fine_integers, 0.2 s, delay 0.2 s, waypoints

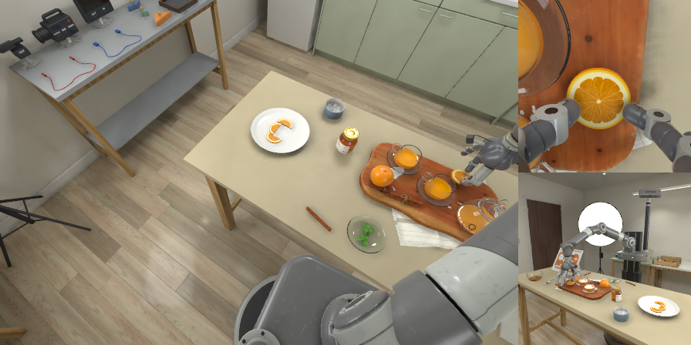R 730 -266 78, 0 0 -100, 99 -13 0, 41, tips 0 -36 176, 30 95 176, 0 28 178, -30 95 176. Base. Head 28 60. Camera 0 188 828, 45 24 -86, 47 -88 0
72977,-26551,7847,23590,20689,-27,4077,0,-3580,17594,3034,9512,17637,0,2828,17809,-3034,9517,17575,0,0,0,4864,10408

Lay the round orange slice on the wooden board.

72949,-26477,5830,23526,20615,10,2666,0,-2942,17489,3034,9477,17653,0,1794,17523,-3034,9494,17584,-2,0,4,4834,10398
